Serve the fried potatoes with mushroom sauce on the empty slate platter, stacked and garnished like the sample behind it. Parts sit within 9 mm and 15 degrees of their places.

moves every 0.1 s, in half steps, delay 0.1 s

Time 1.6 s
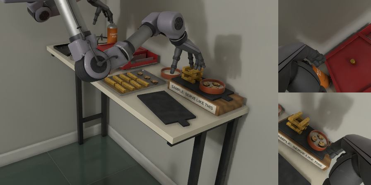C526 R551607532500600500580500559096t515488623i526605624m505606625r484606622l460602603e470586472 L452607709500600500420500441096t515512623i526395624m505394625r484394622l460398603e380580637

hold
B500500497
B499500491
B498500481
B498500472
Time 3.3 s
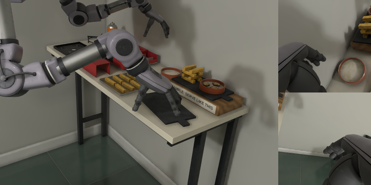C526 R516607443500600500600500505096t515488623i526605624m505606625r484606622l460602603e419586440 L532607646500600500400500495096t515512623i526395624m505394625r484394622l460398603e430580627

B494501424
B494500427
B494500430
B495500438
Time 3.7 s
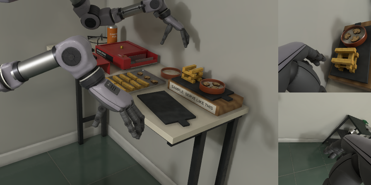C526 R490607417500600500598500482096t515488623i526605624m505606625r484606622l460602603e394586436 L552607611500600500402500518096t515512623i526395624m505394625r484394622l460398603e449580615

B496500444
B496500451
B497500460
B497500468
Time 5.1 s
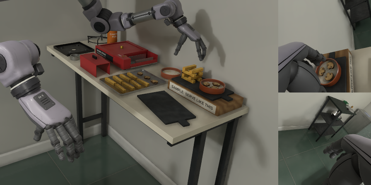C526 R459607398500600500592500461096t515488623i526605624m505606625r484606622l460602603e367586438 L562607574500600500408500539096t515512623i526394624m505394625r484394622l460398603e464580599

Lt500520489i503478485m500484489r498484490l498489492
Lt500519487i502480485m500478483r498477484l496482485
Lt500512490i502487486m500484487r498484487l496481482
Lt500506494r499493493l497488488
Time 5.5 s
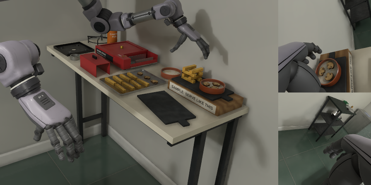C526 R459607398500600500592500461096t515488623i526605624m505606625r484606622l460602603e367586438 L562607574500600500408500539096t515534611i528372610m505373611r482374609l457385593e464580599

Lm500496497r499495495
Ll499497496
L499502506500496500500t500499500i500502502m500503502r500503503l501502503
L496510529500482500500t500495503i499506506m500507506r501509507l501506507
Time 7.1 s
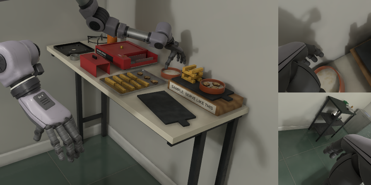C526 R459607398500600500592500461096t515488623i526605624m505606625r484606622l460602603e367586438 L555643632500600499435499424096t515524617i527384618m505383619r483383615l458388596e457581610

L494540541503472499500
L496522518
hold
hold
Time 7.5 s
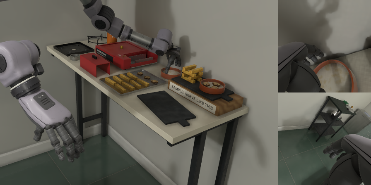C526 R459607398500600500592500461096t515488623i526605624m505606625r484606622l460602603e367586438 L554650640500600500448500414096t515522618i527384618m505383619r483383615l458388596e463578606

hold
L502520501
L501538503
L500540500
L500532500t500498501i500504502m500502501r500502501l500502501
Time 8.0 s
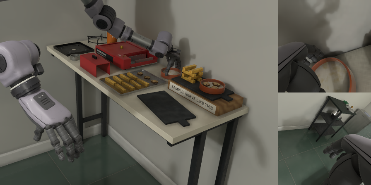C526 R459607398500600500592500461096t515488623i526605624m505606625r484606622l460602603e367586438 L555654640500600500448500415096t515522618i527384618m505383619r483383615l458388596e466577603

L500518500t500494503i499507504m500505503r501505503l501505503
L500506500500498500500t500495503i500502501l501505503
Lm500504503r500504503l501504503
Lt500505498m500504503r500504503l501504503
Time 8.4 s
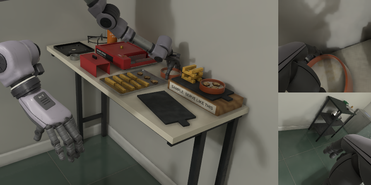C526 R459607398500600500592500461096t515488623i526605624m505606625r484606622l460602603e367586438 L555658640500600500448500414096t515519620i527387620m505387622r483387618l459393599e470575600

Lt500506497m500505503r500505503
Lt500499501i500504502m500501500l501503502
Lt500484506i499511504m500504500l500501501
Lt500471508i499516505m500508500
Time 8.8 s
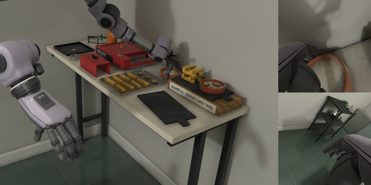C526 R459607398500600500592500461096t515488623i526605624m505606625r484606622l460602603e367586438 L555658640500600500449500414096t515523618i527387620m505390624r484392621l460397602e470575600

Lt500469507i499516505m500510501r500506502
Lt501467505i499519506m500515503r500508502l500501501
Lt501470504i499519506r500508502l501503502
Li499520505
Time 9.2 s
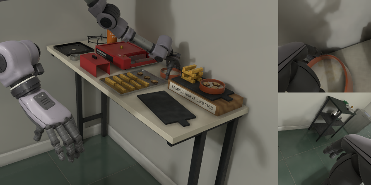C526 R459607398500600500592500461096t515488623i526605624m505606625r484606622l460602603e367586438 L555658640500600500449500414096t515514621i526390622m505391624r484394622l460398603e470575600

Li499522506m500516502r500508502
hold
L496500498
L494480489
L489458471500502500500
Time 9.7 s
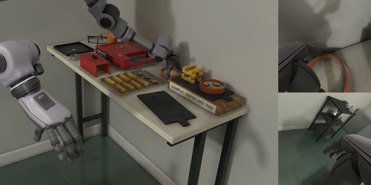C526 R459607398500600500592500461096t515488623i526605624m505606625r484606622l460602603e367586438 L555658640500600500449500414096t516513622i527388621m505390625r484393621l461400604e469575600

L481442436500504500500t498474503i499523506
L472438403500506500500
L467442384500506500500t496475502i499522506m500519502
L471450377500506500500
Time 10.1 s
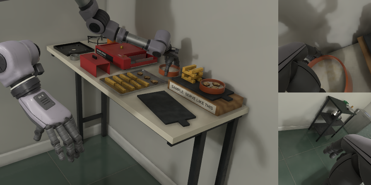C526 R459607398500600500592500461096t515488623i526605624m505606625r484606622l460602603e367586438 L550647627500600500447500415096t517513622i527389621m505389625r484392621l461400604e456583604

L476468375500506500500i499521506r501511503
L479486369499508502500t496475502i499522506
L482498366499508502500t496476502i499522506
L489502365500508500500i499522506r501512503
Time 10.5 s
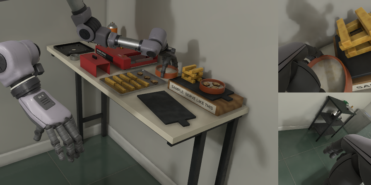C526 R459607398500600500592500461096t515488623i526605624m505606625r484606622l460602603e367586438 L544640600500600500443500418096t516512622i527388621m505389625r484391621l461400604e448590592

L495512366500506500500i499522506
L499522368500506500500i499522506
L504526372500506500500t496477502i499522506
L509528370498506499500i499522506r501513503
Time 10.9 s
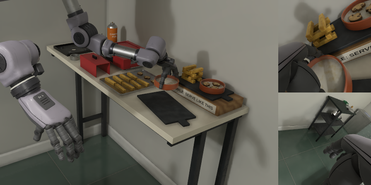C526 R459607398500600500592500461096t515488623i526605624m505606625r484606622l460602603e367586438 L542643572500600501439501421096t516512622i527389621m505389625r484391621l461400604e447590571

L513530370497506501500i499522506
L515528375499506502500i499522506
L514520403500506500500t496478502i499522506m500520502
L512514431i499522506
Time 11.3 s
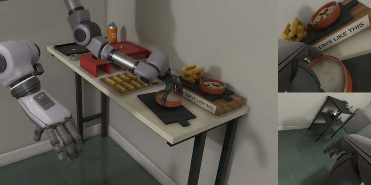C526 R459607398500600500592500461096t515488623i526605624m505606625r484606622l460602603e367586438 L545650544499600501435500424096t515512622i527389621m505389625r484391621l461400604e454582553

L506508468498502499500i499522506
Li499522506
Lt496479502i499522506r501514503
Li499522506
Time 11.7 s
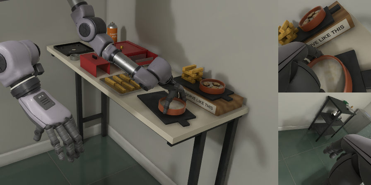C526 R459607398500600500592500461096t515488623i526605624m505606625r484606622l460602603e367586438 L546652534500600500434500425096t515512622i527389621m505389625r484391621l461400604e459577547

Li499522506
Lt495479502i499522506
Li499522506
L502498501t495480502i499522506
Lt496480502i499522506
L502498501i499522506
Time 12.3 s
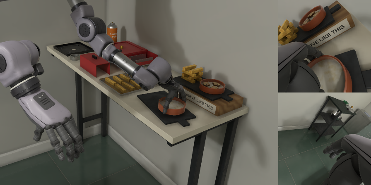C526 R459607398500600500592500461096t515488623i526605624m505606625r484606622l460602603e367586438 L546652535500600500434500425096t514513622i527389621m505389625r484391621l461400604e459577547

Li499522506m500520502
Li499522506
L504502500t497480502i499522506r501514503
L509508500i499522506
L509510500i499522506r501515504
L504510502i499522506m500521502
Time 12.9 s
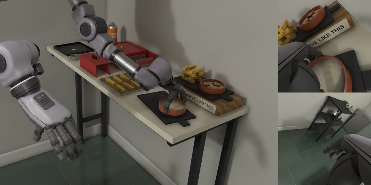C526 R459607398500600500592500461096t515488623i526605624m505606625r484606622l460602603e367586438 L547653535500600500434500425096t514513622i527389621m505389625r484391621l461400604e460576547

L500510500i499522506
L500510500t498480502i499522506r501516504
L500506500i499522506
L500506500i499522506
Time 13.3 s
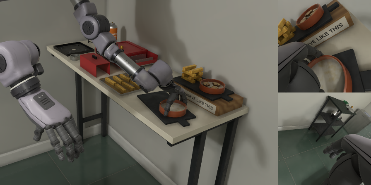C526 R459607398500600500592500461096t515488623i526605624m505606625r484606622l460602603e367586438 L548655535500600500434500425096t514513622i527389621m505389625r484391621l461400604e462574547

Li499522506
Li499522506
Li499522506
Lt499490502i500511504m500510502r501508502
Lt501500500i500500501m500500501r500500501
Lt500501500i500500499m500499500r500499500
Li500502500m500500499l500499499
L498504499i500503501m500499499r500500499
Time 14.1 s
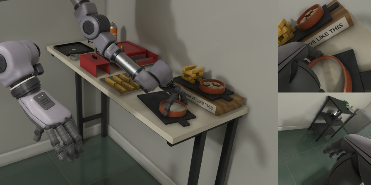C526 R459607398500600500592500461096t515488623i526605624m505606625r484606622l460602603e367586438 L548655535501600500434500425096t514517621i527384620m505388625r484390621l461400604e463574547

Lt501496502i500501500m500498499r500498499l500498499
Lt501498501i500499497m500495497r499495497l499493496
Lt502503498i500497495m500494495r499493495l498492495
Lt502505496i501490488m500493493l498491494
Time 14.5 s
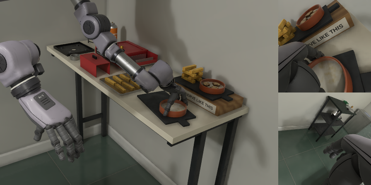C526 R459607398500600500592500461096t515488623i526605624m505606625r484606622l460602603e367586438 L548655535501600500434501425096t513520620i527385620m505386623r483388620l461399604e463574546

Lt501510495i501488490m500493493r499495495l497489491
L500498500t500506497i501493495m500496496r499494495
Lt500502499i500499501m500499499r500496497
L498496499i500502503m500502501r500499499l499497497
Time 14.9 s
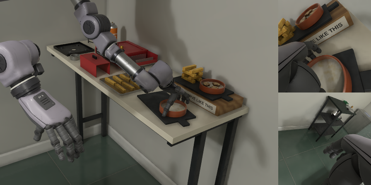C526 R459607398500600500592500461096t515488623i526605624m505606625r484606622l460602603e367586438 L548655535500600500434500425096t515528616i528375609m505378615r483381614l458389597e463574546

L500488500i500503503l499497497
L498478504i500503503m500501501
L494466508i500503502
L483458527i500503502
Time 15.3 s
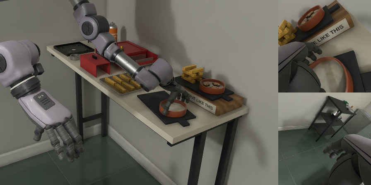C526 R459607398500600500592500461096t515488623i526605624m505606625r484606622l460602603e367586438 L548652535500600500434500425096t515526617i528377613m505380616r482380612l458389597e461575547

L466454555i500502502
L453462578
L448472589
L456484577
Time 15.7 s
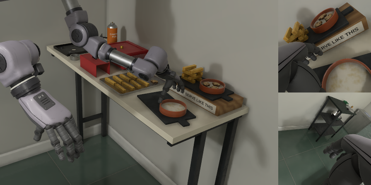C526 R459607398500600500592500461096t515488623i526605624m505606625r484606622l460602603e367586438 L541643545500600500434500425096t515525617i528380615m505380617r482380612l458388596e448586554

L468494556
L481498533
hold
L498500504
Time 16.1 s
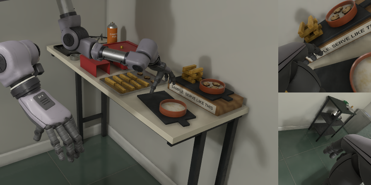C526 R459607398500600500592500461096t515488623i526605624m505606625r484606622l460602603e367586438 L534641558500600500434500425096t515525617i528380616m505380617r482380612l458388596e439592563

hold
hold
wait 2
L499500497
hold
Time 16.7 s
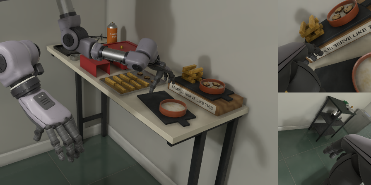C526 R459607398500600500592500461096t515488623i526605624m505606625r484606622l460602603e367586438 L534641558500600500434500425096t515525617i528380616m505380617r482380612l458388596e438592563

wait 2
Li500501501m500501500
Lt499498501i499504503m500517503r501509504
Lt500493504i499509506m500554493r504543503l504518509
Lt500488505i499512507m500567472r506573479l512555505
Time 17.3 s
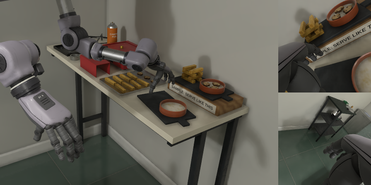C526 R459607398500600500592500461096t515488623i526605624m505606625r484606622l460602603e367586438 L534641558500600500434500425096t515526617i527381617m505384618r483382614l458388596e438592563

Lt500489505i499511506m500552458r505564453l514571476
Lm500523466l510550455
Lr500508478l503518461
Lr500501493
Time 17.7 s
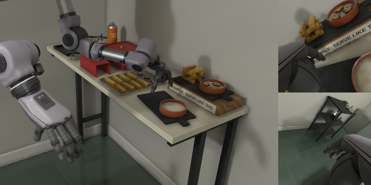C526 R459607398500600500592500461096t515488623i526605624m505606625r484606622l460602603e367586438 L534641558500600500434500425074t515514622i526394624m505455580r489459575l473461577e438592563

Lr500500495l500499495
L495500515500494500500t500496501i500503501
L487496543500484500500t500493502i499507501
L477494575500470500500t500491501i499510500r500500499
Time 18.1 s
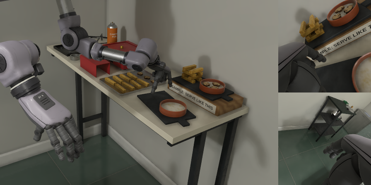C526 R459607398500600500592500461096t515488623i526605624m505606625r484606622l460602603e367586438 L533641559500600500435500424070t515512623i526397625m505456575r489460567l473462560e438592563

L469494607500456500500t500490501i499510500
L463496624500450500500t500489500i499509500
L461500628502448501500t500490500i499509500
L461508628501448503500t500490500i499510500
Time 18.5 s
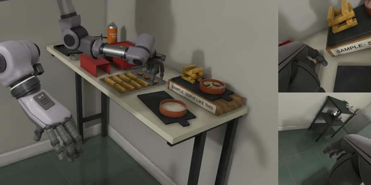C526 R459607398500600500592500461096t515488623i526605624m505606625r484606622l460602603e367586438 L527640580501600499460500409051t515499625i524410626m505456575r489460566l473462560e437594576

L461514629501446503500t500490500i499509500
L461518629502448501500t500497500i500503500m500500499
L461522629500448500500t500486499i499513498m500500497r500500498l500500498
L462528626500448500500t500502500i500501500m500501500r500501500l500500499
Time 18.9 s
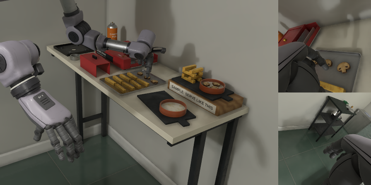C526 R459607398500600500592500461096t515488623i526605624m505606625r484606622l460602603e367586438 L519643607500600500498500400035t515488625i523421626m505456575r489460566l473462560e437593596

L463534624502450501500t500500499i500499500m500500501r500500501
L468534608501456503500t500502500r500500501l500500501
L476526581499466502500t500499500
L486516549500480500500
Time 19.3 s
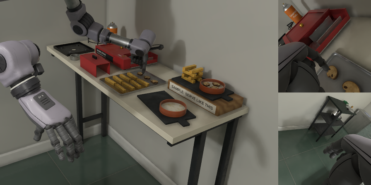C526 R459607398500600500592500461096t515488623i526605624m505606625r484606622l460602603e367586438 L511650633500600500533500406032t515486624i523423626m505456574r489460566l473462559e439587614

L493506519500492500500
hold
hold
hold
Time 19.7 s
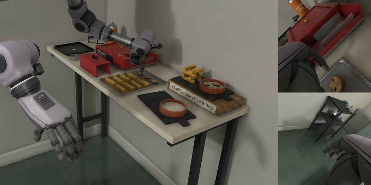C526 R459607398500600500592500461096t515488623i526605624m505606625r484606622l460602603e367586438 L509651640500600499542500409031t515485625i523422626m505456575r489460566l473462559e440585617

L500514500
L500526500t500498500i500502500
L500528500t500496500i500504500m500500499r500500499
L501522498t500499500i500501500m500501500r500499500
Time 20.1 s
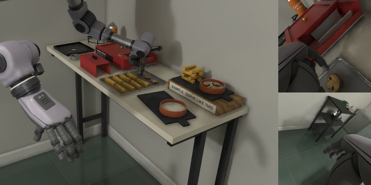C526 R459607398500600500592500461096t515488623i526605624m505606625r484606622l460602603e367586438 L509655640500600500542500409030t515484625i523423626m505456574r489460566l473462559e440586616

L500512500t500496500i500503500r500500501
Lt500495500i500505500r500500501
hold
Lt500495500i500506500m500499500
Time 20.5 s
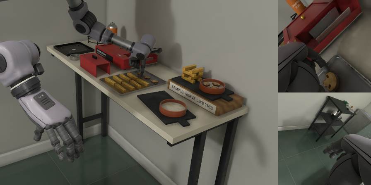C526 R459607398500600500592500461096t515488623i526605624m505606625r484606622l460602603e367586438 L509657640500600500542500409023t515480625i523427626m505457575r489460567l473462559e441586614

Lt500498499i500503499r500500499
Lt500495499i499507499m500500498r500500497l500500498
Lm500500497
L500498496500502500500t500494499m500500497r500500497l500500497
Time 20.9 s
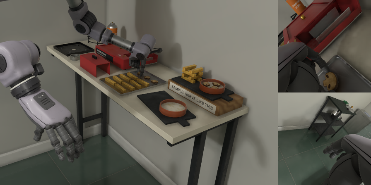C526 R459607398500600500592500461096t515488623i526605624m505606625r484606622l460602603e367586438 L509657640500600500542500409021t515479624i523428626m505456573r489460565l473462558e441586614

L504482486500506500500t501494499i500506499m500500497r500500497
L509464471500514500500t501493499m500500497r500500497l500500498
L522462437500532500500m500500497r500500497l500500498
L534470401500550500500
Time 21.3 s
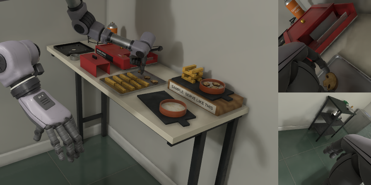C526 R459607398500600500592500461096t515488623i526605624m505606625r484606622l460602603e367586438 L511652635500600500534500406020t515478624i523429626m505456569r489460561l473462556e439587614

L540476380500560500500i499506498m500500497r500499499l500499498
L543476377500562500500
L542480380500560500500
L542484380500562500500
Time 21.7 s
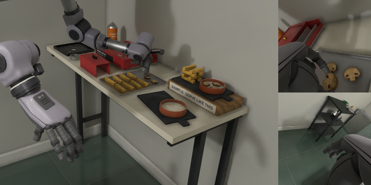C526 R459607398500600500592500461096t515488623i526605624m505606625r484606622l460602603e367586438 L519646610500600500491500400020t515478624i523430625m505456566r488459559l473461554e436592600

L539488381498560499500
L541490378498562499500
L542492379498562499500
L542496379498562499500
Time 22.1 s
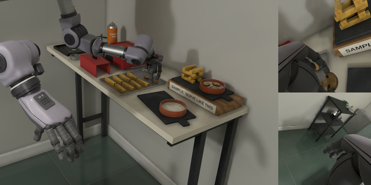C526 R459607398500600500592500461096t515488623i526605624m505606625r484606622l460602603e367586438 L528644584499600500448500415020t515478624i523430625m505456566r488459560l473461553e435595583

L542500380499560497500
L539504381499560497500
L541506378498562499500
L542508380497562501500
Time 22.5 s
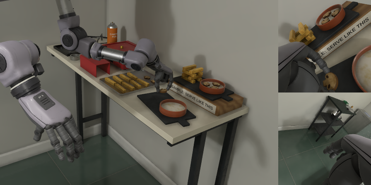C526 R459607398500600500592500461096t515488623i526605624m505606625r484606622l460602603e367586438 L537644558500600501415500447020t515478624i523430625m505456566r488459560l473461553e437593568

L540512384498560499500
L534516397498552499500
L524528429498536499500
L513536466498518499500
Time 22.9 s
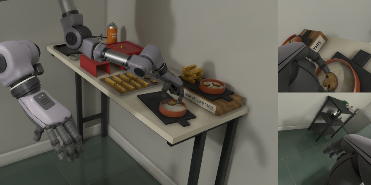C526 R459607398500600500592500461096t515488623i526605624m505606625r484606622l460602603e367586438 L545646534500600501401500485020t515478624i523430625m505456566r488459560l473461553e443589557

L502532490497508501500
L500518500
L501508503
Lt502494499r500499499
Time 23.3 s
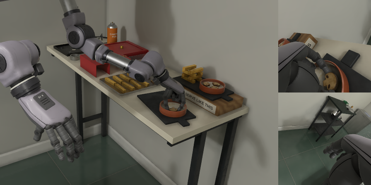C526 R459607398500600500592500461096t515488623i526605624m505606625r484606622l460602603e367586438 L546651531500600500400500491020t515478624i523430625m505456566r488459560l473461553e446587556

hold
hold
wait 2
Lt501497500i500503500
Lt500501500i500501500
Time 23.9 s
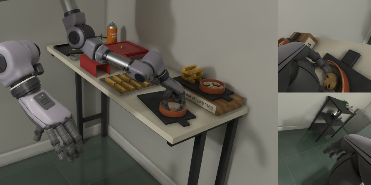C526 R459607398500600500592500461096t515488623i526605624m505606625r484606622l460602603e367586438 L546652532500600500400500491019t515477624i523430625m505456566r488458559l473461553e446587556

L500502500500498500500i500499500
Lt500501500
L498500499t500501500i500499500
L498498499t500501500i500499500
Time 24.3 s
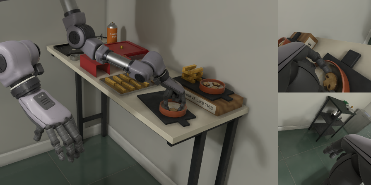C526 R459607398500600500592500461096t515488623i526605624m505606625r484606622l460602603e367586438 L546652532500600500401500490022t515479624i523429625m505456566r488458559l473461553e446587556

L500492500t500505500i500495500
L502482501t500505500i500494500m500500504r500501504l500501503
L501464503m500500506r500501505l500501504
L496452514500502500500m500500506r500501505l500501505
